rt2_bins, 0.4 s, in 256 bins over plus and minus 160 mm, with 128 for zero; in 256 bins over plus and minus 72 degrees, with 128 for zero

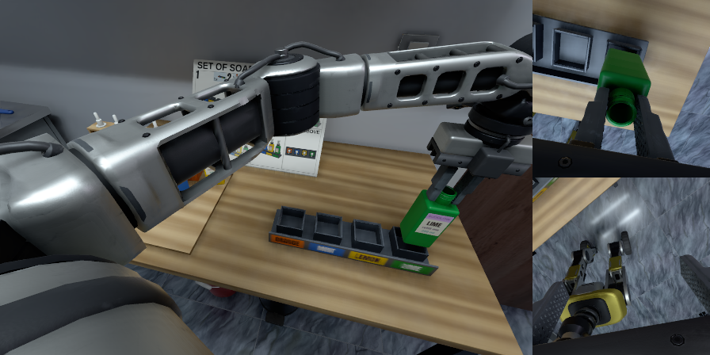R 310 -211 444, 0 0 -100, 0 -100 0, 110. L 514 -29 180, 0 0 -100, 39 -92 0, 25. Base. Head 37 42. Camera 107 50 470, 59 45 -67, 60 -80 0

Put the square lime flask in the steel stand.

0 128 128 128 128 128 128 0 128 129 110 128 128 129 223 128 128 128 128 128
